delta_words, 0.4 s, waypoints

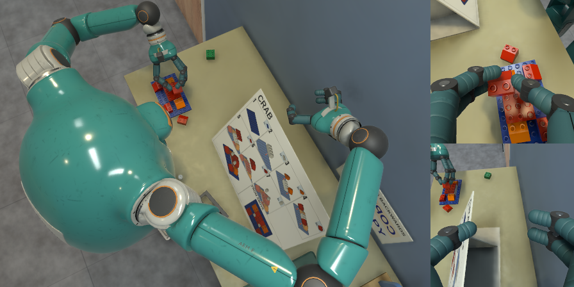R 230 798 374, -31 65 69, 91 0 41, 58, tips 0 -38 136, 12 37 137, -12 37 137. L -131 1030 544, 29 69 -66, -96 20 -21, 18, tips 0 19 145, 12 -9 143, -12 -23 147. Base. Camera 1130, 0 95 31, 100 0 0

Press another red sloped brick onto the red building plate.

R up 1 tipaway 0 open 1t500500500i500500499m500500500 L left 7 down 22 away 2 ccw 1 close 15t500492497i500499501m500514496
